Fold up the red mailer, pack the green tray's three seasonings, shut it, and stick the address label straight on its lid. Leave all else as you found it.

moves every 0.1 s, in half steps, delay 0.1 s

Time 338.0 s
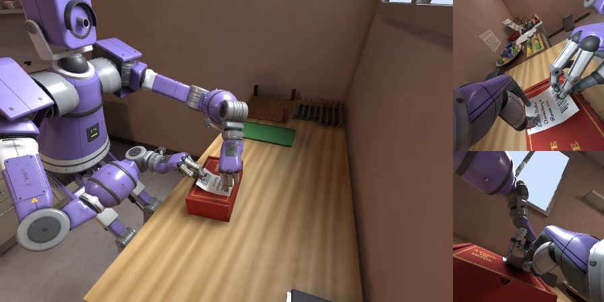C537 R475615370579557480551419472000t515538624i523549625m506551625r490543556e387612321 L496619366500600500507500600014t515475625i515433626m506457574r490460566e466584453

Rt500498500i501506502m500503500
Rt500498500i501505501m500503500
Rt500491500i500513501m500510500r500499504 Li500499500
Rt501488500i500512499m500510500r500498506
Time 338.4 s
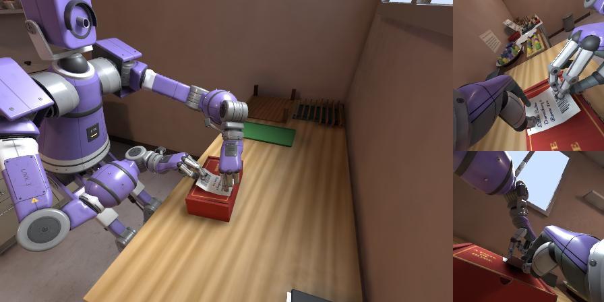C537 R475615370579557480551419472004t514535624i523552626m506555625r490543556e387612321 L496619366500600499507501600013t515473624i515434625m506457574r490460566e466585454

Rt501488500i500511500r500497507
Rt501492500r500499505
Rt501495500i500502500r500499504 Lt500500501
Rt502497500 Li500498500
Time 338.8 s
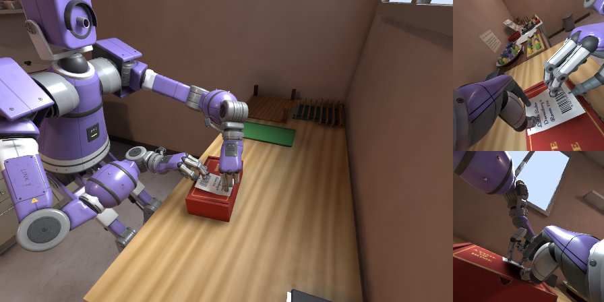C537 R476615370579557480551419472026t514523624i523564626m506564625r490540564e387612321 L496619366500600499507501600013t515473624i515433625m506457574r490460566e466585454

Rt502499500 Lt500498500i500502500
Lt500494499i500507499m500500498r500500497
Rt501501501 Lt500495499i500506499m501500497
Rt499505501 Lt500497499i500504499m501500497r500500497
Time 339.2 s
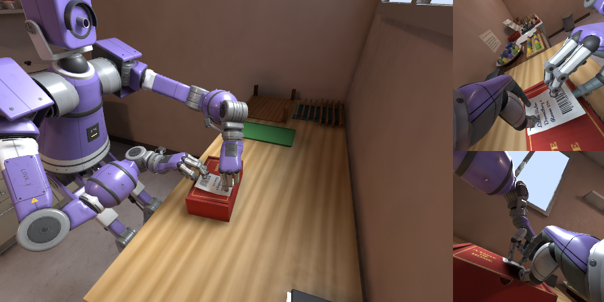C537 R475615370579557480551419472028t516522624i523565626m506564625r490540566e387612321 L496619365500600499507501600009t515470624i515435625m506457573r490460565e466585453

Rt499507501 Lt500501500i500501500m500500497r500500497
Rt499506500 Lt500502500r500499498
R490498503t500504499i500498499m500499500 Lt500503501i500499501m499500500r500499500
R472496506i501500500m500501501 L500510504i500499500m500500501
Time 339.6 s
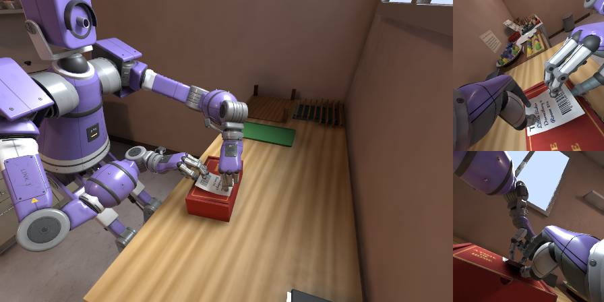C537 R475615370579557480551419472021t515528625i523564626m506564625r490540566e387612321 L496619365500600499507501600008t515470623i515435625m506457569r490459561e466585453

R464488488493496499500t500495500i500506500m500506501 Lm500500502r500500502
R471480452482488496500t500492500i500509500m500508500 Lt500502500
R489476422480486497500t500495500i500505500m500505500 Lm500500502r500501502
R507478409487490498500t500492500i500507500m500508500
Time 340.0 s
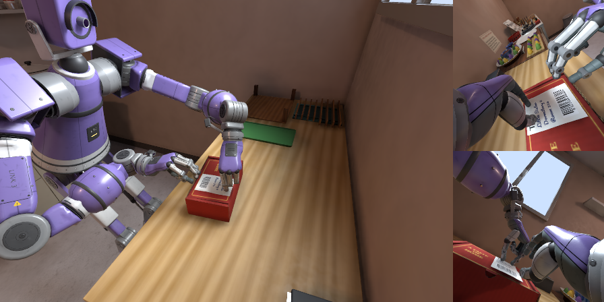C537 R469612364581555480552416482032t515524624i524570625m506570625r490540566e381609315 L496619366500600499507501600009t515470624i515434625m506457571r490459563e466585454

R521480404493494499500t500496500i500503500m500504500e459428438 Li500499501
R524484402t500492500i500508500m500508500e466432450 Lt500501500i500500501
R523484405t500497500i500503500m500502500 L491510505i500501500m500499500r500500499
R523486412t500493500i500507500m500507500 L475512509m500499499
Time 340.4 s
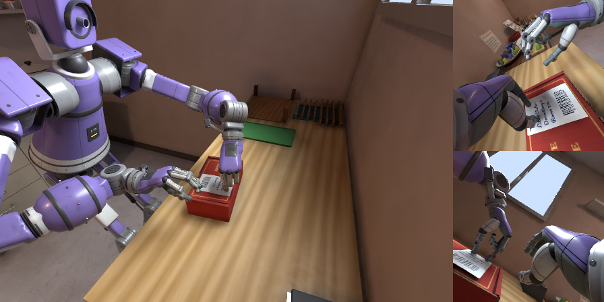C537 R473607343582553480552415488045t515517624i524577625m506577625r490540566e371594301 L496619366500600499507501600011t515472624i515434625m506457572r490460564e466585454

R521488425t500497500i500503500m500503500 L461512512t500502501i500498500m500500502r500500502
R516490441t500494500i500506500m500506500 L456512515t500503501i500497501m500500502
R511494462 L455512513i500497501
R505498484 L455512513t504505502i500498501m500500501
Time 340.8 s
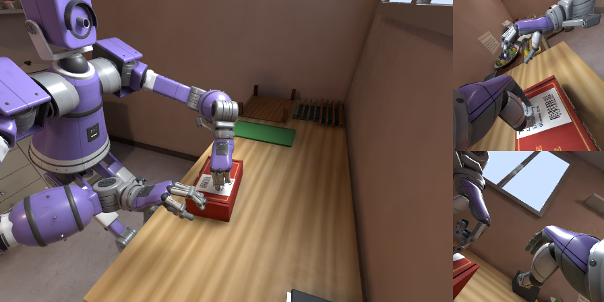C537 R477605328582553480552415488056t515512624i524582625m506582625r490540566e366585296 L488619368501600499506501600011t512471623i515433625m507457573r490460566e465587458

R501500497 L457514512
L455512513t503503501
L455512513
L458512514
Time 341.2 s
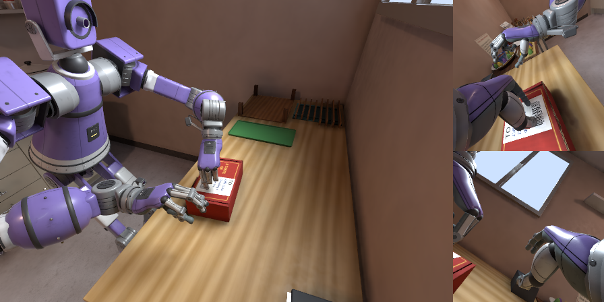C537 R477605327582553480552415488059t515510624i524584625m506584625r490540566e365585296 L479619370501600499506501600015t514474625i515431626m507457574r490460566e464589462

L467512511e497504515
L483512507i500501500
Lt502501500
Li501502499
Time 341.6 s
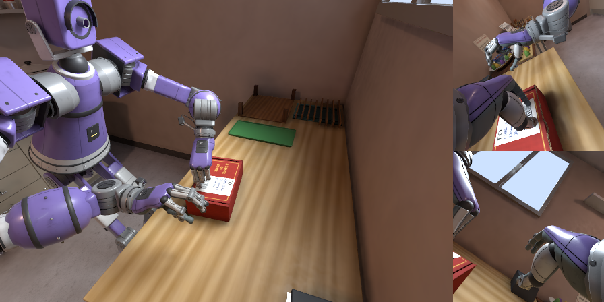C537 R477605327582553480552415488059t515510624i524584625m506584625r490540566e365585296 L474620371501600499506501600016t515475625i514431626m507457574r490460566e464590465

Lt502500500
Rt500495500i500505500m500505500 L497496506t502501499i501501499
Rt500490500i500510500m500510500 L498468508t502501500
Rt500485500i500514500m500515500 L507442526t500506500i499493500
Rt500484500i500514500m500516500 L517438557t499510500i500489500
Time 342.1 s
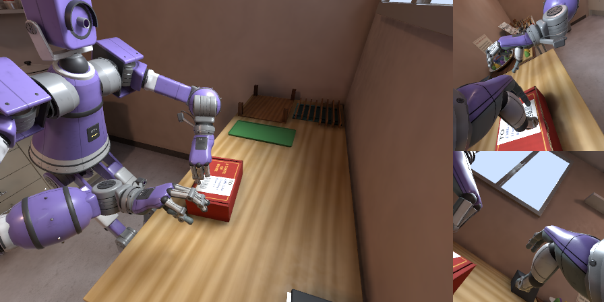C537 R477605327582553480552415488073t515503624i524591626m507591626r490540566e365585296 L474615372500600500507500600016t517476624i516432625m507457574r490460566e464589465

L523446581t499506500i500493501
Ri500505499 L527454590t499508500i500492500
L527460590t499503500i499497500
L523464583t499508500i499492500
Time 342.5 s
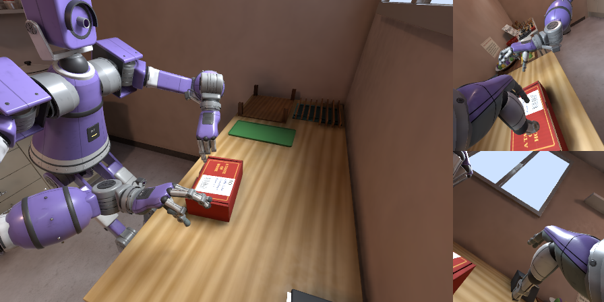C537 R477605327582553480552415488096t515490624i524603625m507604626r490540566e365585296 L479604390500600499507501600031t515485624i515421625m507457574r490460566e464583478

L520468571t500503500i500497500
L517474557t500507500i500493500
L510484535t500510500i500490500
L506494515t500515500i500485500
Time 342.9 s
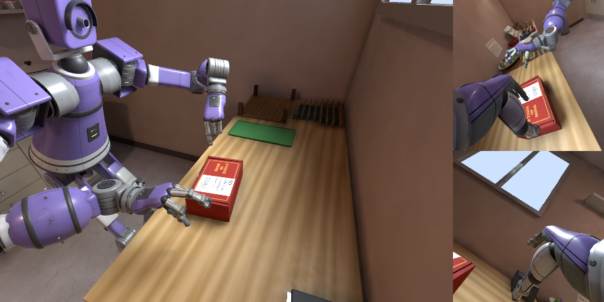C537 R477605327582553480552415488096t515490624i524601626m507605626r490540566e365585296 L483597404500600499507501600041t515491624i515415625m507457574r490460566e462579489

L501500502t500517499i500484499
hold
hold
hold
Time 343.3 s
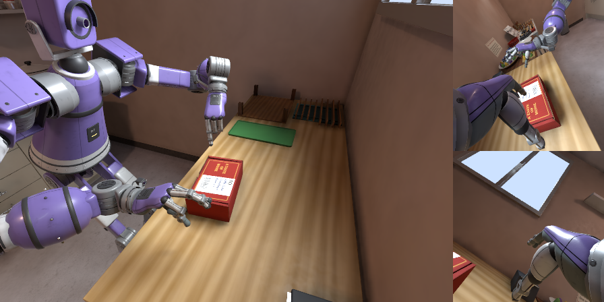C537 R477605327582553480552415488096t515490624i524601626m507605626r490540566e365585296 L483597405500600500507500600068t515510624i515396624m507457574r490460566e461578491

hold
hold
hold
hold
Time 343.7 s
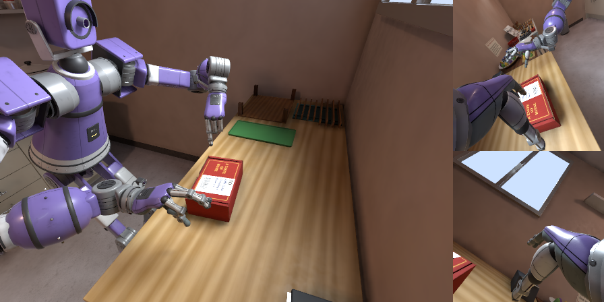C537 R477605327582553480552415488096t515490624i524601626m507605626r490540566e365585296 L483597405500600500507500600069t515511624i515396624m507457574r490460566e461578491

hold
hold
hold
hold
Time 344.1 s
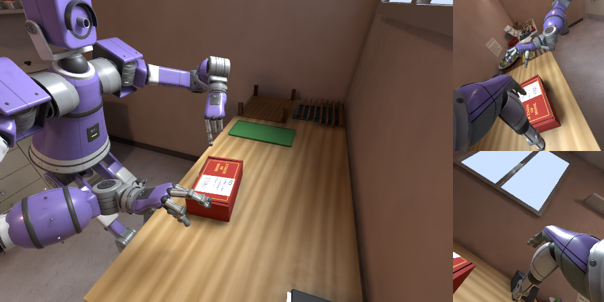C537 R477605327582553480552415488096t515490624i524601626m507605626r490540566e365585296 L483597405500600500507500600069t515511624i515396624m507457574r490460566e461578491

done
